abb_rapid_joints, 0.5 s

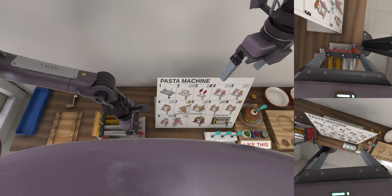R joints 156 58 -137 126 -83 32 126, 377 -278 437, 0 0 -100, 34 -94 0, 110. L joints 85 35 -120 122 -47 -18 78, 309 50 147, 0 -26 -97, -100 0 0, 110. Torso joints 928. Base. Head 0 63. Camera 119 -1 769, 45 0 -89, 0 -100 0
T_ROB_R: MoveAbsJ [155.7,58.0,-136.6,126.0,-83.4,31.7,126.3], vmax, fine, tool0;
T_ROB_R: g_MoveTo 110.0;
T_ROB_L: MoveAbsJ [84.7,35.0,-120.1,121.7,-47.3,-18.1,77.6], vmax, fine, tool0;
T_ROB_L: g_MoveTo 110.0;
Set_torso [928.2];
Set_base [0.0,0.0,0.0];
Set_head [-0.1,62.9];

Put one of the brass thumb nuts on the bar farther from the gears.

T_ROB_R: MoveAbsJ [156.1,57.8,-136.4,125.8,-83.8,32.3,126.0], vmax, fine, tool0;
T_ROB_L: MoveAbsJ [94.3,37.4,-115.4,129.9,-54.7,-11.3,86.5], vmax, fine, tool0;
Set_torso [923.8];
